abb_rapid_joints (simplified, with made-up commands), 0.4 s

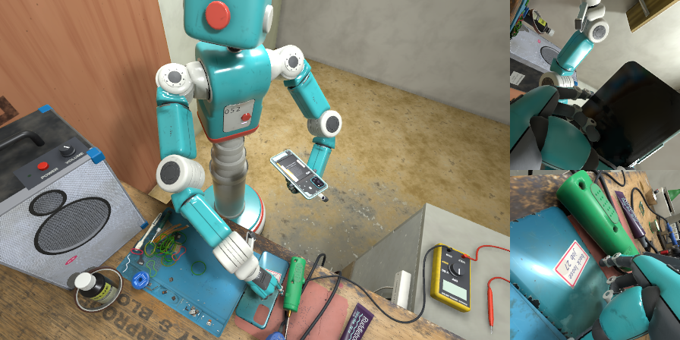R joints 72 20 -55 46 68 -54 -27, 511 -110 6, 4 -6 -100, 76 65 -1, 57, tips 8 -14 78, 13 76 78, 4 29 45, -7 27 40, -14 26 36. L joints 46 34 -85 69 -145 -94 31, 328 83 99, 7 -1 100, -14 99 2, 49, tips 10 10 79, 14 -72 81, 4 -25 69, -7 -25 69, -17 -62 71. Torso joints 244. Camera 601 -220 651, -50 29 -81, 41 91 7
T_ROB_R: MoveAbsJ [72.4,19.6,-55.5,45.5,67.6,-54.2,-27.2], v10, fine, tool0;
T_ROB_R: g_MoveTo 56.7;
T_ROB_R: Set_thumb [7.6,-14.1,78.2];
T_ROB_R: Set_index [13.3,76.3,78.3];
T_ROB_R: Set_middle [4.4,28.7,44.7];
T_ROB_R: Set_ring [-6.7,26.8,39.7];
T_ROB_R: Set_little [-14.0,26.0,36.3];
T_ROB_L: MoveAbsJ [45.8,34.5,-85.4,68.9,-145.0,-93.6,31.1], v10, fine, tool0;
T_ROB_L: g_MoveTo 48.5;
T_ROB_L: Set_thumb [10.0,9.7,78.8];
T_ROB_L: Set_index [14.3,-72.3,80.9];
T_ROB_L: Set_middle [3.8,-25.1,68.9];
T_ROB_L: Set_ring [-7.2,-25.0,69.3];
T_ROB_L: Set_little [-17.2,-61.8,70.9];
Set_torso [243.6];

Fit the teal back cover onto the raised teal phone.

T_ROB_R: MoveAbsJ [72.6,19.0,-55.6,44.3,67.6,-54.4,-27.6], v20, fine, tool0;
T_ROB_R: g_MoveTo 28.0;
T_ROB_R: Set_thumb [8.9,2.1,79.9];
T_ROB_R: Set_index [10.0,57.8,80.2];
T_ROB_R: Set_middle [4.4,28.5,46.8];
T_ROB_R: Set_ring [-6.8,26.8,41.8];
T_ROB_R: Set_little [-13.8,25.4,38.2];
T_ROB_L: MoveAbsJ [45.9,34.5,-85.4,69.0,-144.9,-93.5,31.2], v10, fine, tool0;
T_ROB_L: g_MoveTo 33.6;
T_ROB_L: Set_thumb [10.0,7.5,79.3];
T_ROB_L: Set_index [13.9,-68.3,82.4];
T_ROB_L: Set_middle [3.8,-25.2,69.0];
T_ROB_L: Set_ring [-7.0,-25.8,70.3];
T_ROB_L: Set_little [-17.3,-62.3,70.3];
